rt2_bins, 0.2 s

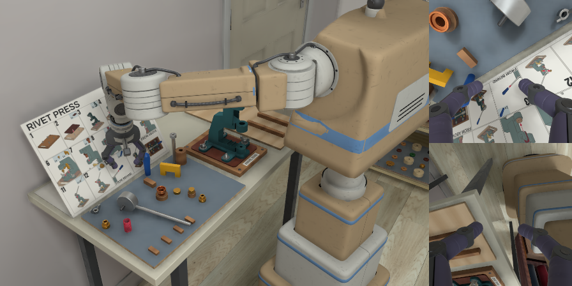R 248 -279 99, 3 23 -97, -99 17 1, 45, tips 0 -31 146, 0 30 146. L 465 434 112, 21 -8 -97, 40 91 1, 46, tips 0 32 146, 0 -31 146. Base. Camera -436 931 853, 60 -57 -56, -69 -73 0

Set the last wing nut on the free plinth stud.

0 128 128 128 128 128 128 165 128 128 128 128 128 128 123 167 117 131 127 172 162 128 128 128 128 128 128 128 128 128
